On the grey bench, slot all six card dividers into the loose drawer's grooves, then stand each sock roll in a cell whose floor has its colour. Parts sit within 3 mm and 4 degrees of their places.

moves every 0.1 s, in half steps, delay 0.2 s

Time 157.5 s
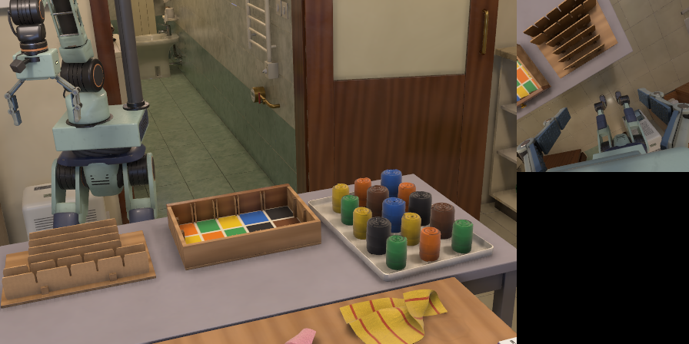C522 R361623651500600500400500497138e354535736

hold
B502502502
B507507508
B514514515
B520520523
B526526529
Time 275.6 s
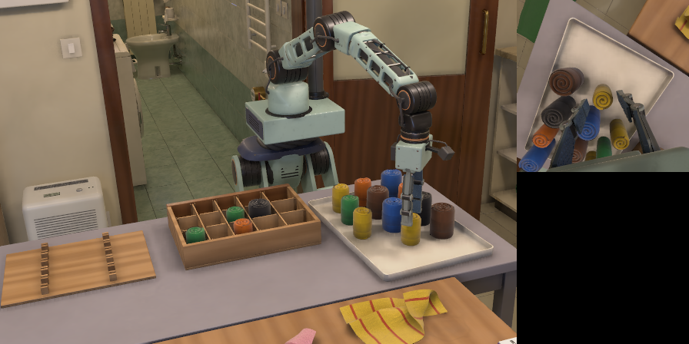C522 R583675604500600500452500412064e547582680

hold
hold
R500500500500500500477
hold
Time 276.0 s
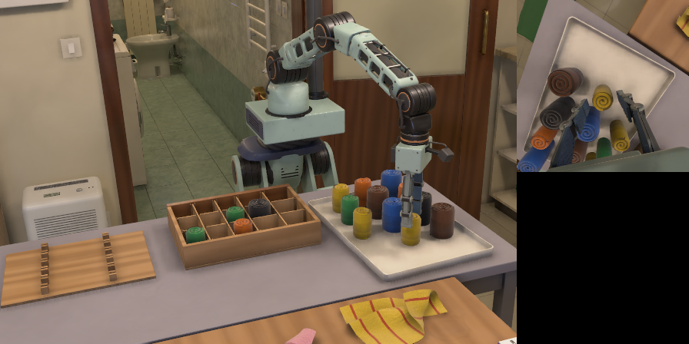C522 R583676604500600500452500412064e547582680

hold
hold
hold
hold
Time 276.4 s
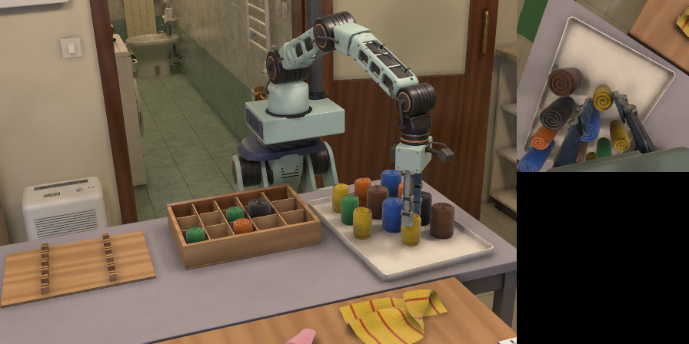C522 R583676604500600500452500412046e547582680

R500498500
R500486500
R500468500
R502444499
R499422498
R490414499
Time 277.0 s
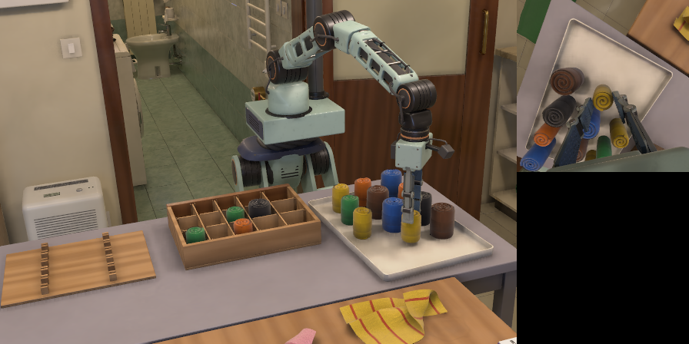C522 R583673604500600500452500412046e547581681

R474420500
R447440499
R423462499
R403482498
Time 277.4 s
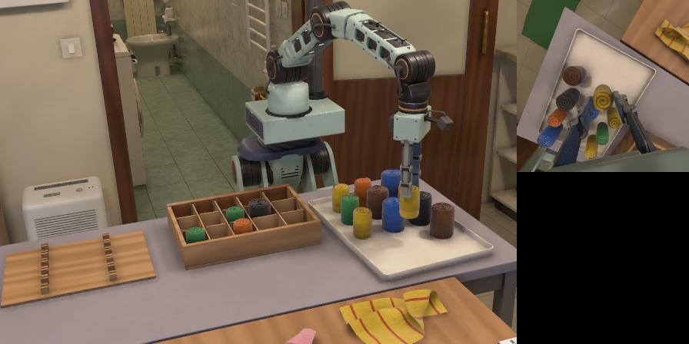C522 R580655604500600500453500412046e544575683

R399494499
R396500498
R395500499
R395500499
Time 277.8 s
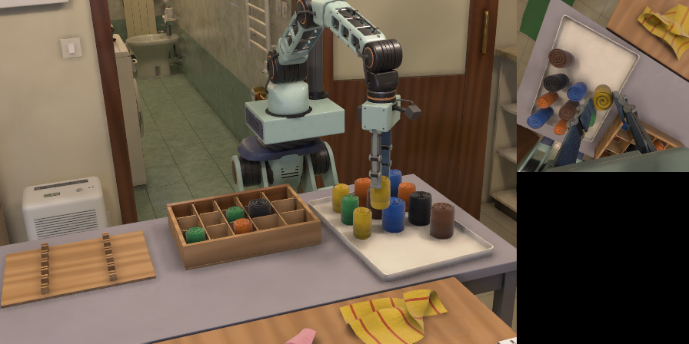C522 R561650604501600500452500412046e534567686

R393500500
R392500498
R392500498
R395500499
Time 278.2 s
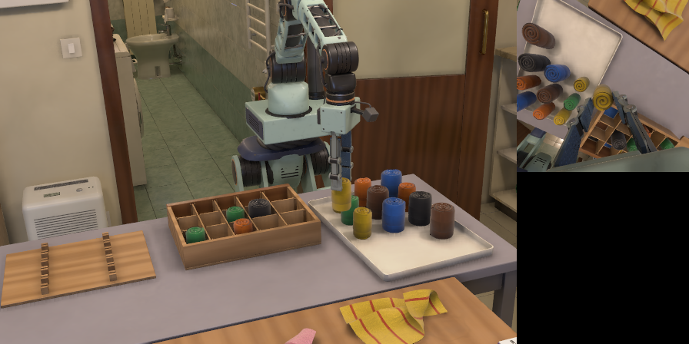C522 R538650604501600500453500412046e523562688

R395500499
R395500499499500503500
R396500498
R395500499
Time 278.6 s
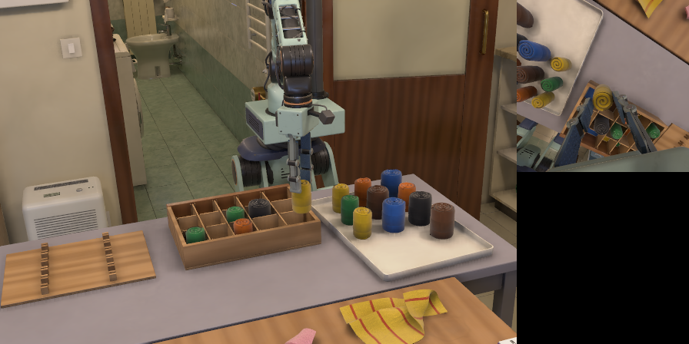C522 R515650604501600500453500412046e513561689

R395500499
R395500499
R399500499
R406502499
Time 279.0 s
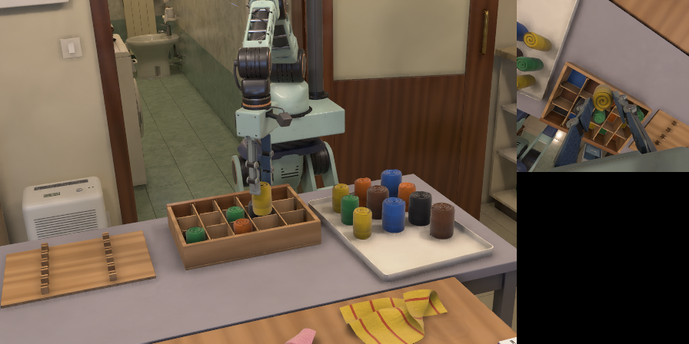C522 R492650603500600500453500412046e504564688

R425508498
R450512499
R471512500
R488510500
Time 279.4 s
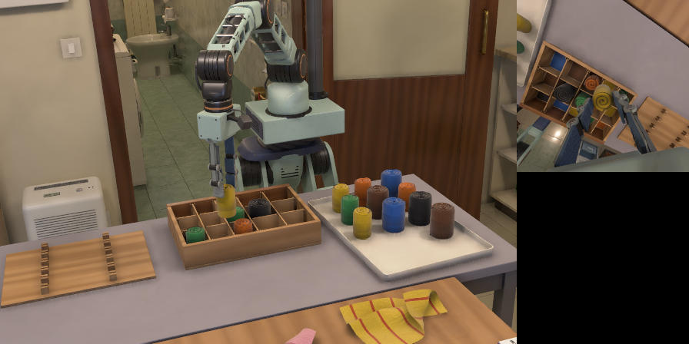C522 R473651603500600500452500412046e495569687

R497510499
R500506500
R500504500
hold
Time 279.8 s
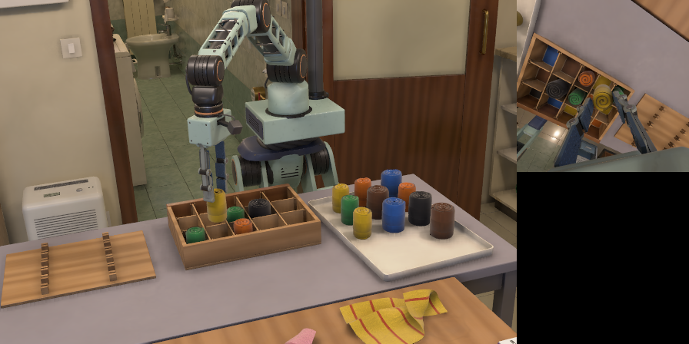C522 R468653603500600500452500412046e493570686

hold
hold
R500512500
R500530500501500497500
R500552500
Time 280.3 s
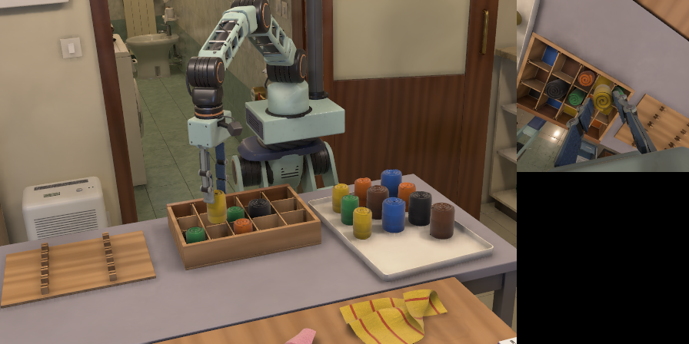C522 R468654603500600500452500412046e493570686

R500564500
R501566502
R500560500
R500544500
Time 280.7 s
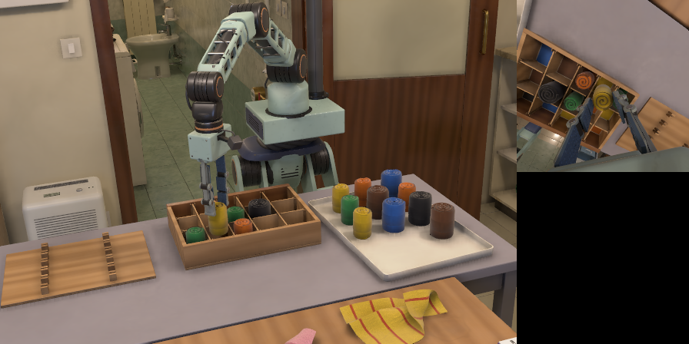C522 R468664603501600500453501412046e492573684

R500530500
R499518503
R498512501
R500506500
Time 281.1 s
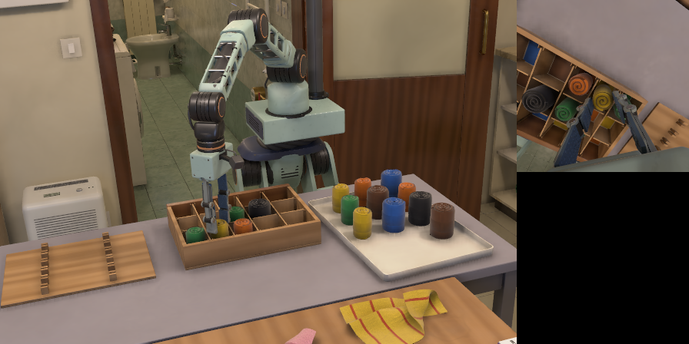C522 R468674603501600500452501412046e491577682

hold
R500504500
hold
hold
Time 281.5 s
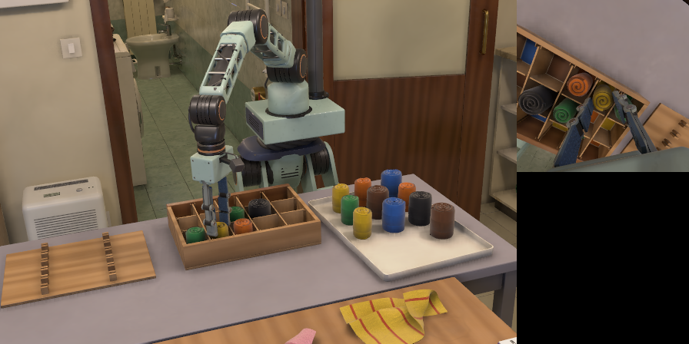C522 R468675603501600500452500412046e491577682

R500500500
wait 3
R500500500500500500511
hold
hold
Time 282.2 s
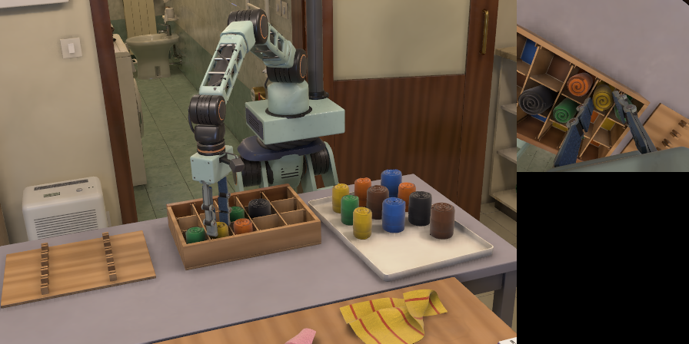C522 R468675603501600500452500412046e491577682

hold
R500496500
R500484500
R506468498500500500517
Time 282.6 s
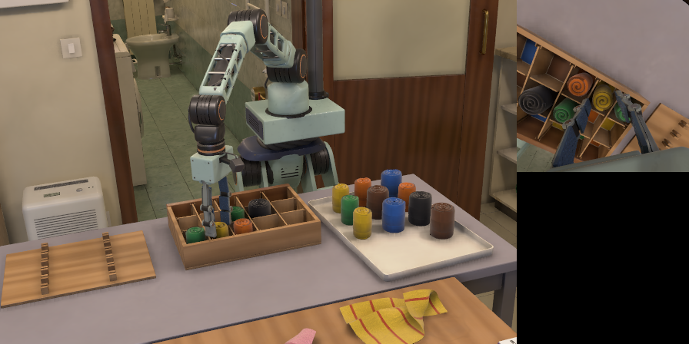C522 R468675603501600500452500412057e491577682

R519452500
R542450502
R574464504
R600482507
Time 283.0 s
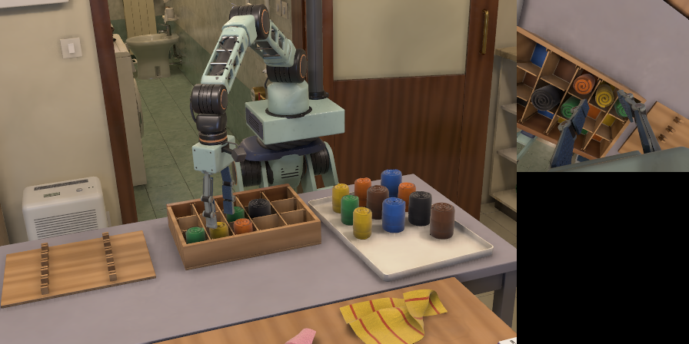C522 R470668603501600500452500412072e492574684

R610494508499500498500
R609498506
R609500506501500497500
R614500507501500497500
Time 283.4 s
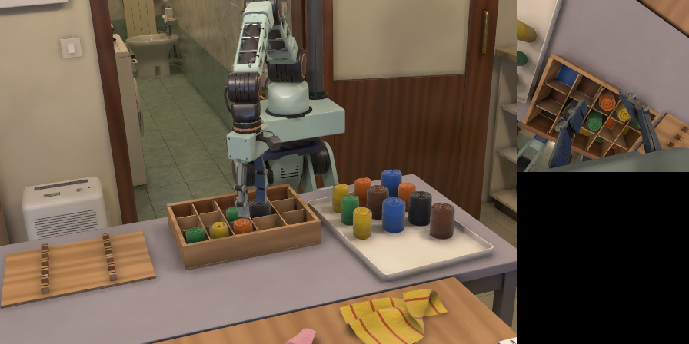C522 R492664605501600499452500412074e501566687

R612502508
R607500507499500498500
R609500506498500497500
R609500506
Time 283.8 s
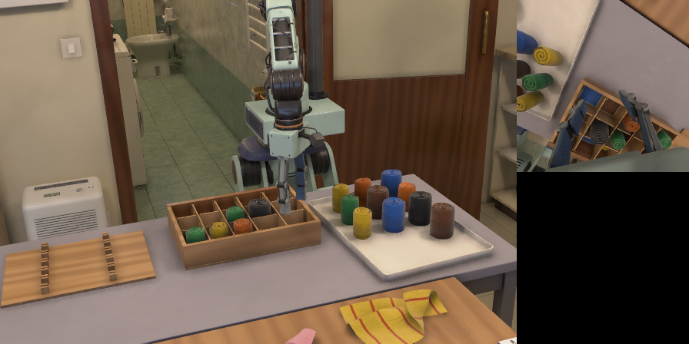C522 R516664606502600499452500412074e511563688

R612500508501500497500
R610500508501500497500
R610500508
R610500508499500498500
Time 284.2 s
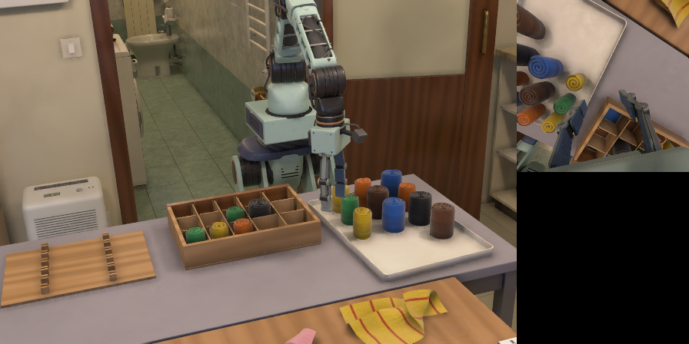C522 R537664607503600498452500412074e521562688

R611502507
R611500507498500497500
R610500508
R611500509
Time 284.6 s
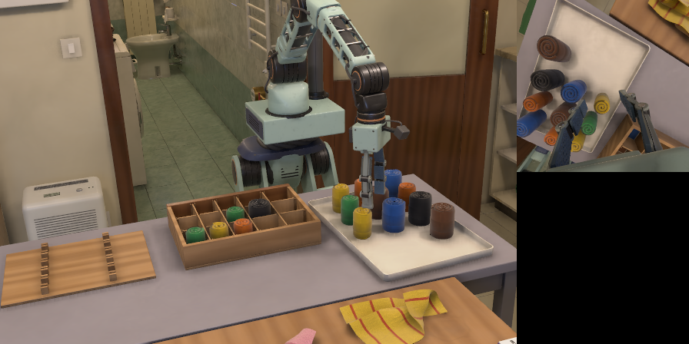C522 R561664609504600498452500412074e532564688

R611502507499500498500
R606502505
R594504506499500498500
R580508506
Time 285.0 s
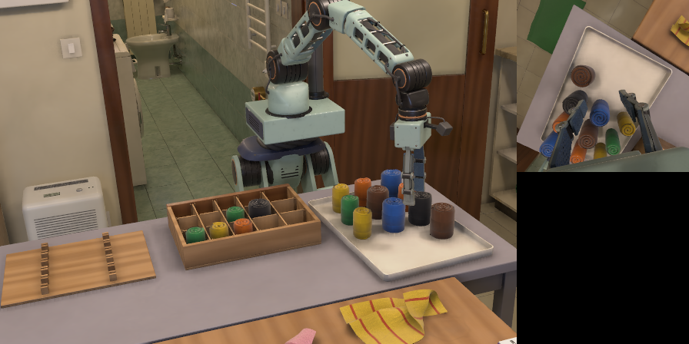C522 R588664611506600497452500412074e544569687

R553512504
R526514500
R509512499
R503510501
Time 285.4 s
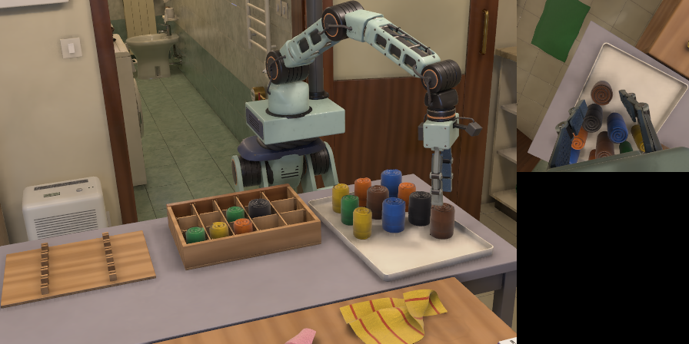C522 R603666612506600497452500412074e553576686

R500506500
hold
hold
hold
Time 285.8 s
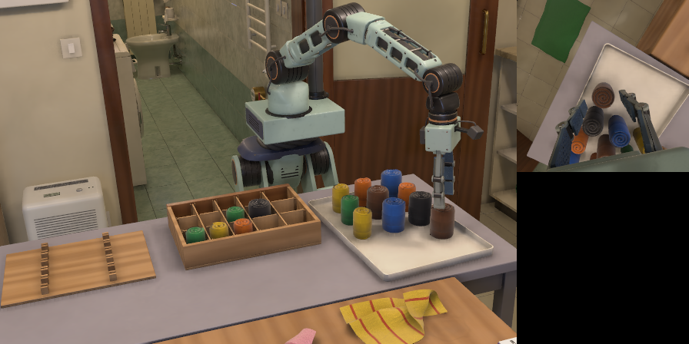C522 R604668612506600497452500412074e554578686

R498512501
R498526501
R497530499
R499524498499500498500
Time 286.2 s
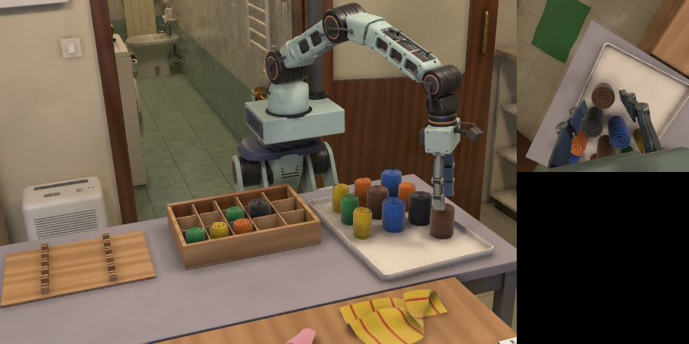C522 R603670612506600497452500412074e554578686

R500518500
R501512502
R500508500
hold
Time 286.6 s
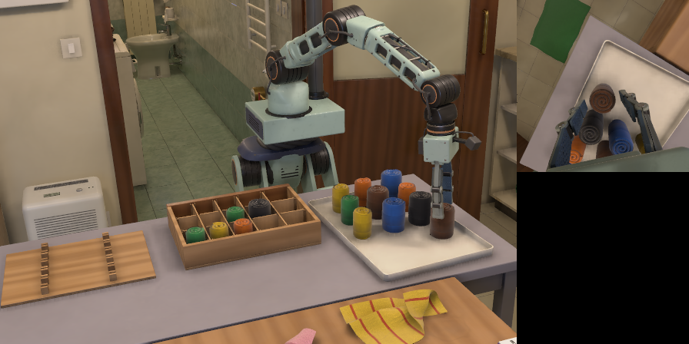C522 R603675612507600497452500412074e554579685

hold
R500500500500500500478
hold
hold
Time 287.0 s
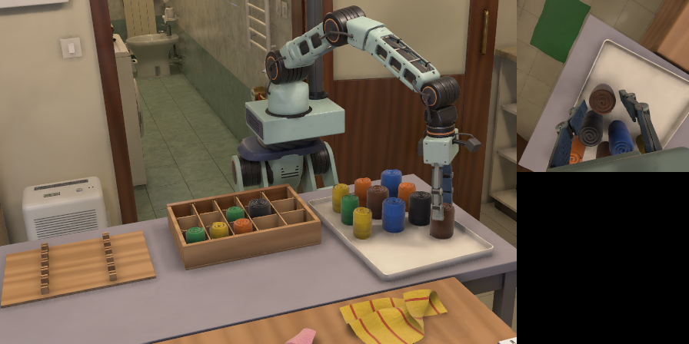C522 R603676612507600497452500412074e554580685

hold
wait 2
R500498500
R500486500
R500468500
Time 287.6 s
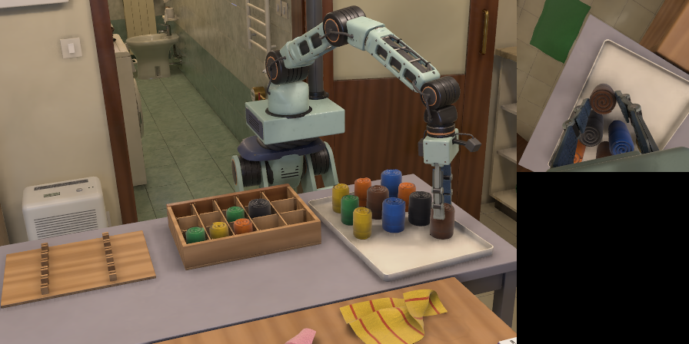C522 R603676612507600497452500412056e554580685

R500442500
R499422498
R490412499
R474418500
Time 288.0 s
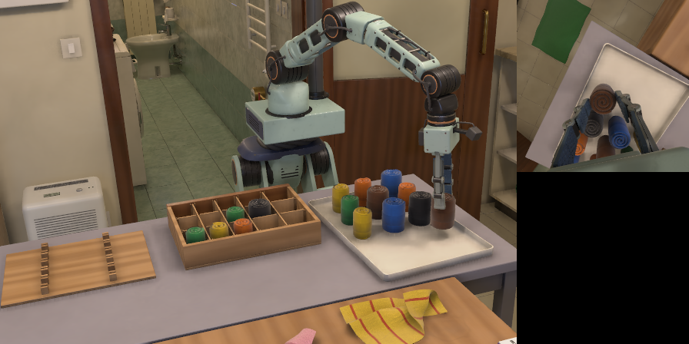C522 R603666612507600496452500412056e553577686

R445440500
R421462499
R402482499
R395494499
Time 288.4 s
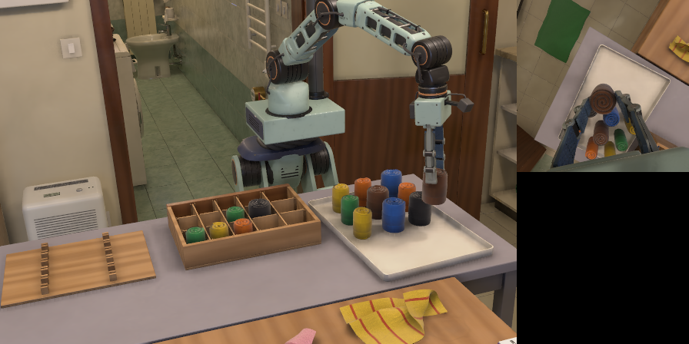C522 R595651612507600496452500412056e549569689

R393500500
R391500501
R393498500
R395498499
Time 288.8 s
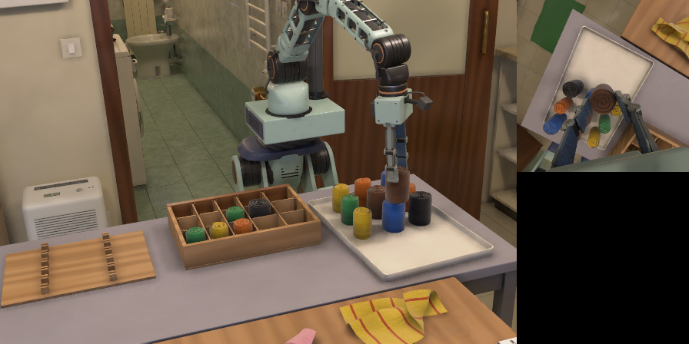C522 R572650612507600496452500412056e537560692

R392500498
R390500500
R393498500501500502500
R394500502
